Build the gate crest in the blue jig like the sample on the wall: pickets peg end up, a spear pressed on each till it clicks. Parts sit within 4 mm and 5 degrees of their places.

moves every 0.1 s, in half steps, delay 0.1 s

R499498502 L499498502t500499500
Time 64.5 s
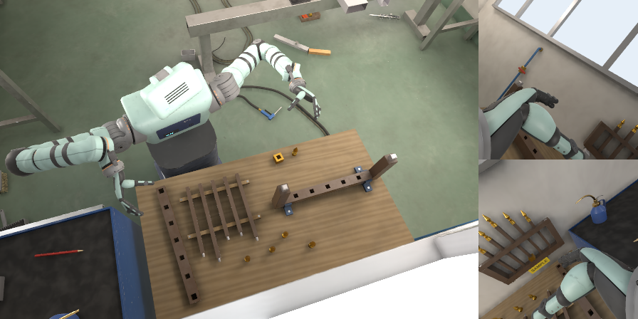C565 R431721316591535480467535412081t513490603i518589604m503590605e329719347 L562727401464502407407508536081t513510603i518411604m503411605e527761510

L507504498501500498500t500494501i500506501m500506500
L519512493504502495500t500489501i500511501m500512500
L530520489508504491500t500485501i500512501m500512500
L540524487514506483500i500511500m500512500
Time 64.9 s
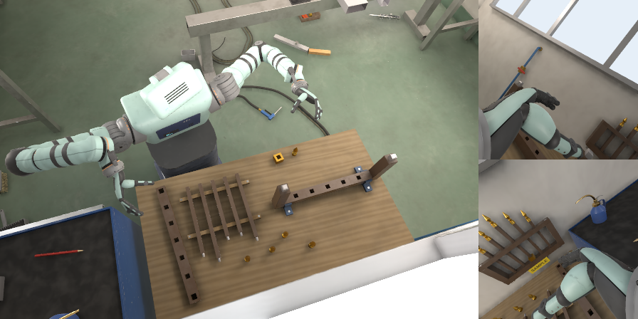C565 R431721316591535480467535412081t513490603i518589604m503590605e329719347 L565730399463505407408510538071t513502605i518420606m503419605e529762508

L541522486518508479500t500492500i500504500m500502500
L537520487521510476500t501472496i499518499m500510499
L532516488524510476500t500499500i500502500m500503500
L526512488525508474500t501484498i500512499m500509499
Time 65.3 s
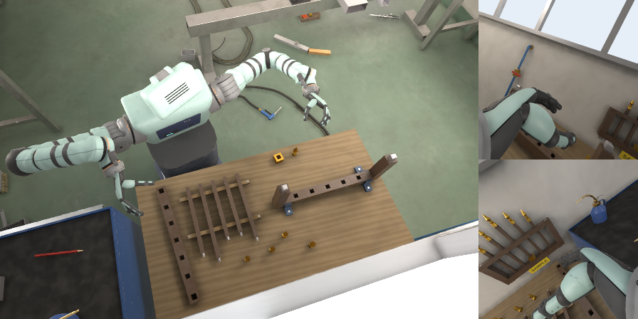C565 R431721316591536480467535412081t513490603i518589604m503590605e329719347 L574736396459524412413519546039t513482604i517434606m504429605e537766502

R496496502 L520510489525506474500t500512501i501493500m500499501
L516508487527506475500m500498500
L510506488527504475500
L505504491525502474500
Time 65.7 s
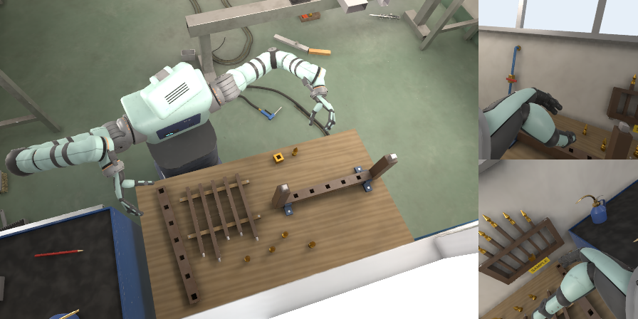C565 R431721316591535480467535412081t513490603i518589604m503590605e329719347 L578740393461548422420525555047t513489605i518430606m503429605e543761497

L502500494525502474500
L501498496525500474500
L498496496525500474500
L494496498523500473500
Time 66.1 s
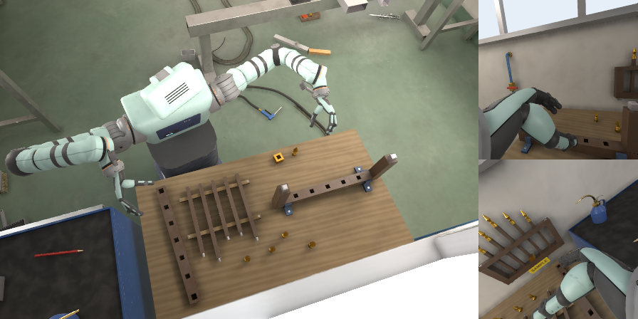C565 R431721316591535480467535412081t513490603i518589604m503590605e329719347 L580741392472569433426529561052t513492605i518428606m503428605e546753495

L493496499523498473500
L493494499524498476500
L491496498522498477500
L493500499522496477500
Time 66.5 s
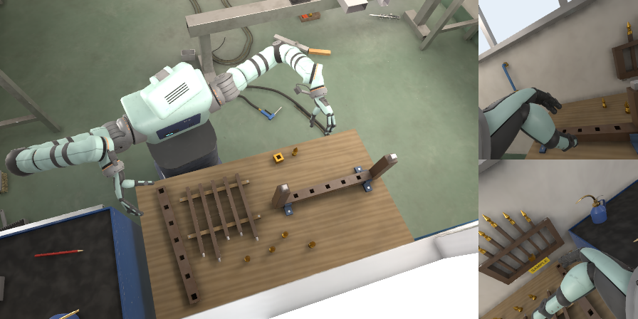C565 R431721316591535480467535412081t513490603i518589604m503590605e329719347 L579741392487584447432531566052t513492605i518428606m503428605e548747493

L498502499518498482500
L504506495510498488500
L505506497505500494500
hold
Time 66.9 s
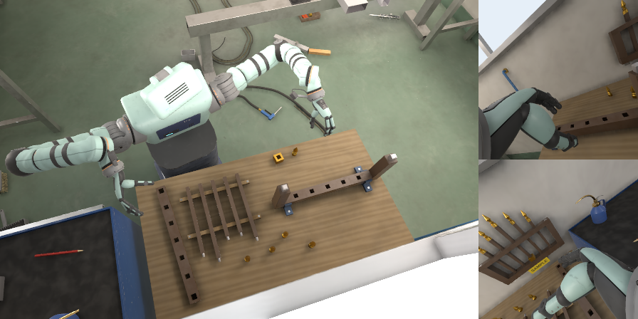C565 R431721316591535480467535412081t513490603i518589604m503590605e329719347 L580743391499590457434532568052t513492605i518428606m503428605e549743492

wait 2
L497496500
hold
R497492503 L499490502
R496478505498500499500e497476510 L497478503498498499500e502486501
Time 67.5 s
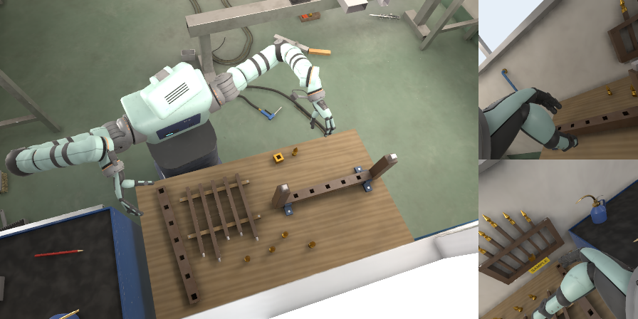C565 R431721316591535480467535412081t513490603i518589604m503590605e329719347 L580743391499590457435532569052t513492605i518428606m503428605e549743491

R495462506e493452520 L496462505e503472503
R495450509e492432528 L495450509498500499500e503456503
R495446506e495424533 L496444507e503450500
R496446502500500500500e497424534 L499444502e505448497
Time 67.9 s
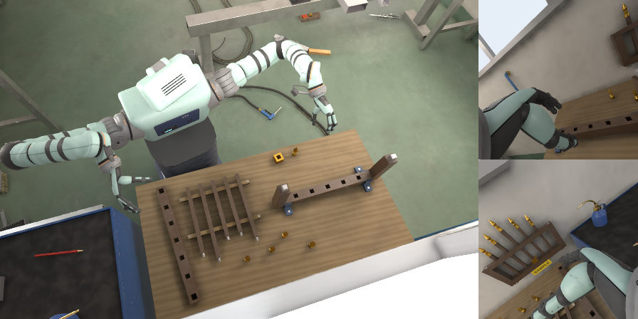C565 R431713317592535480467534412081t513490603i518589604m503590605e328710350 L580736392500590456434533568052t513492605i518428606m503428605e549738492

R498454499e497428531 L498454499e504452498
R498460499e498428530 L498460499e502452501
R497456500e500424534 L498454499e502448501
R497458500e501424533 L499456502e500450503
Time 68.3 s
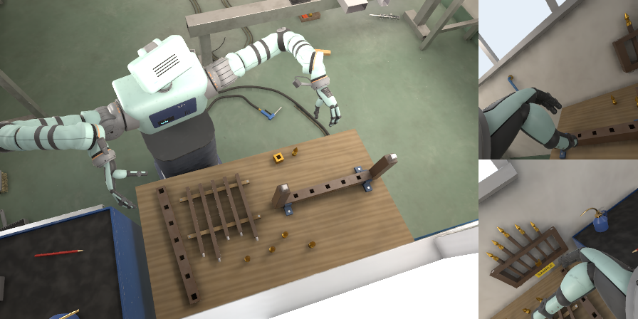C565 R431703318592535480467534412081t513490603i518589604m503590605e327694358 L580725392500590456435533568052t513492605i518428606m503428605e550727492

R497458500e504424532 L499458502500500500500e500452503
R498460499e507424532 L498458499e500450500
R500462497e509428529 L498462499e501454498
R500472497502500501500e509434523 L500472497502500501500e500462500
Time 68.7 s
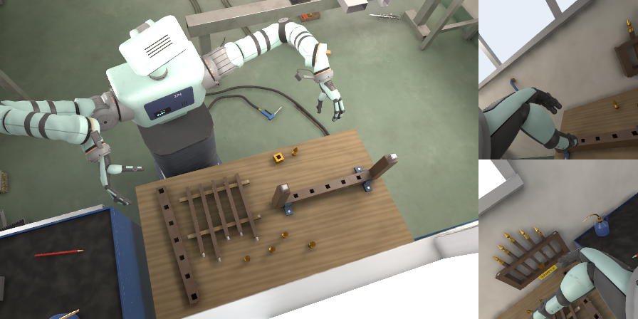C565 R431693317592535480467534412081t513490603i518589604m503590605e327677365 L580716392500590456435533568052t513492605i518428606m503428605e550716492

R498486499e507450517 L500484497e501476498
R498496499 Le501492498
hold
L497496500
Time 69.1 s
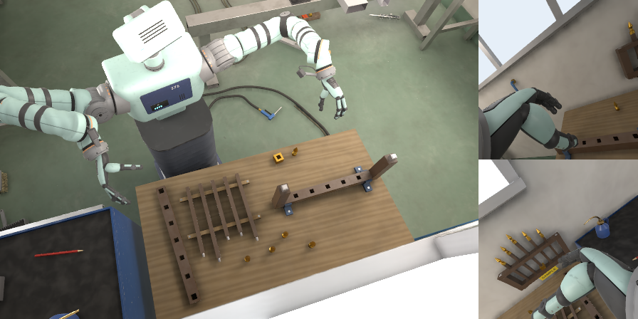C565 R431690317591535480467535412081t513490603i518589604m503590605e329667369 L580713391499590457434532568052t513492605i518428606m503428605e550710492

hold
hold
L492512503500500497500
L487534502502502494500
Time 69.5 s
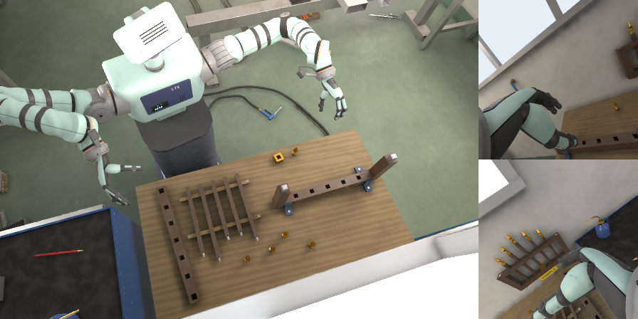C565 R431690316591535480467535412081t513490603i518589604m503590605e329667368 L580713391499590457434532569052t513492605i518428606m503428605e550711492

L490560502506506487500
L495582503508508478500
L498594506511510472500
L498598506515512471500
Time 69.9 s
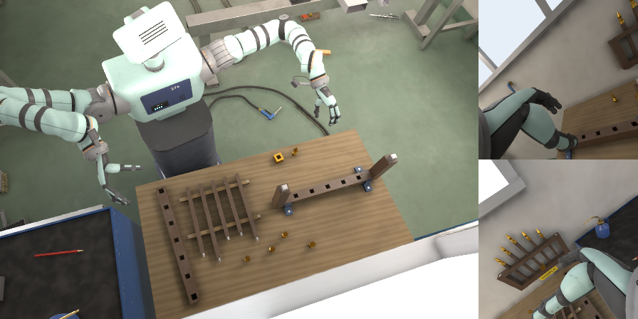C565 R431690316591535480467535412081t513490603i518589604m503590605e329667368 L579727391507592460440535572052t513492605i518428606m503428605e549717495

L492596501518512470500
L484594497520510470500
L475594492523506470500e503534490
L468592485525504471500e511538472
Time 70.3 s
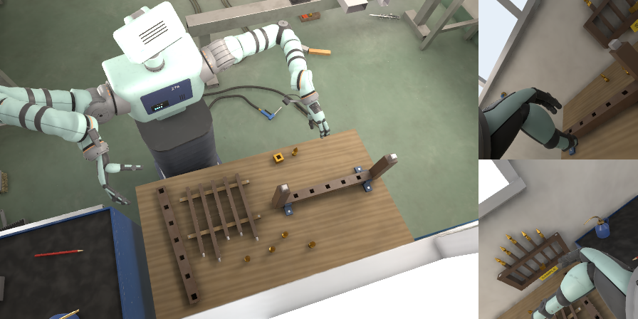C565 R431690317591535480467535412081t513490603i518589604m503590605e329667369 L578749392525592471455537581052t513492605i518428606m503428605e547725496

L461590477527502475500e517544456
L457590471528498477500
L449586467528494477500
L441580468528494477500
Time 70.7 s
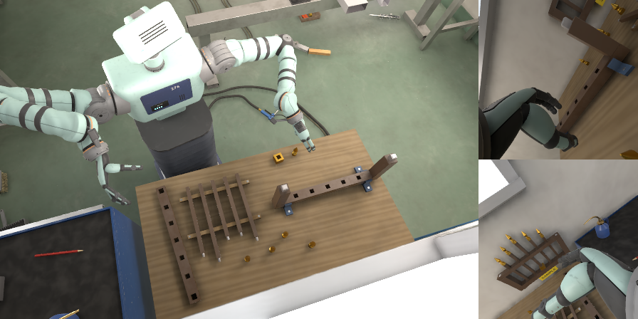C565 R431690316591535480467535412081t513490603i518589604m503590605e329667369 L571770387543589489463529588052t513492605i518428606m503428605e550736487

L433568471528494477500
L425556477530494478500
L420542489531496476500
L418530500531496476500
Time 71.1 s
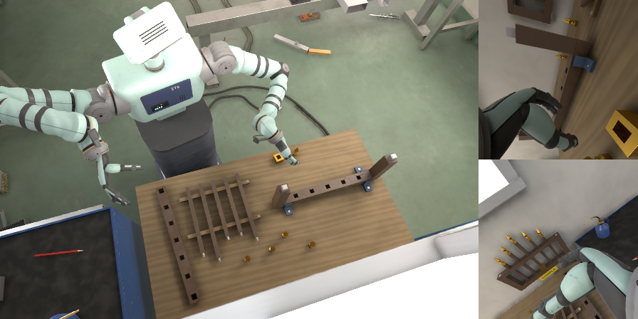C565 R431690316591535480467535412081t513490603i518589604m503590605e329667369 L558786381559580510462517591052t513492605i518428606m503428605e546758469

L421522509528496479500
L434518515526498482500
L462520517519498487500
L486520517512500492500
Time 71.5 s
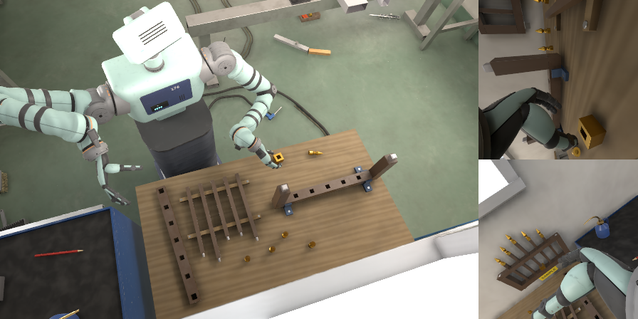C565 R431690316591535480467535412081t513490603i518589604m503590605e329667369 L542791383571566526462503593052t513492605i518428606m503428605e534774459

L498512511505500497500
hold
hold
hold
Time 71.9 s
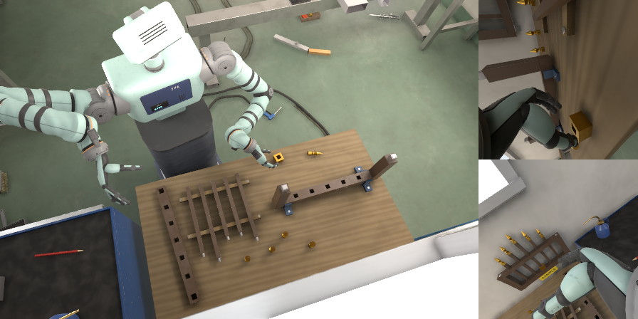C565 R431690316591535480467535412081t513490603i518589604m503590605e329667369 L540794385573561530462500593052t513492605i518428606m503428605e532776459

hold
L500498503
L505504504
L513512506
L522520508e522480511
